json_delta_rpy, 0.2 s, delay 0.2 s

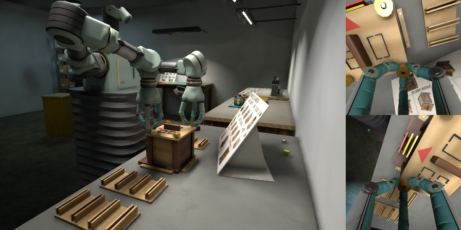R 378 -237 162, 0 0 -100, 100 -8 0, 21, tips 0 -17 147, 17 10 147, -16 10 146. L 498 -94 162, -2 1 -100, -24 97 2, 21, tips 0 17 146, 16 -10 146, -16 -9 146. Base. Camera 809 -923 387, -42 88 -22, 90 44 1

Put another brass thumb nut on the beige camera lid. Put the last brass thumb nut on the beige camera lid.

{"right": {"position": {"x": 0.4, "y": 0.1, "z": -0.2}, "rotation": {"roll": 0.0, "pitch": 0.0, "yaw": -22.5}, "grip": 0.04, "thumb": {"thumb_x": 0.0, "thumb_y": -1.0, "thumb_z": 1.2}, "middle": {"middle_x": -0.6, "middle_y": 0.3, "middle_z": 1.1}}, "left": {"position": {"x": 0.1, "y": 0.3, "z": -0.4}, "rotation": {"roll": -0.5, "pitch": 0.0, "yaw": -24.1}, "grip": 0.04, "thumb": {"thumb_x": 0.0, "thumb_y": 1.3, "thumb_z": 0.8}, "index": {"index_x": 1.3, "index_y": -1.2, "index_z": 1.1}, "middle": {"middle_x": -1.0, "middle_y": -0.5, "middle_z": 1.1}}}
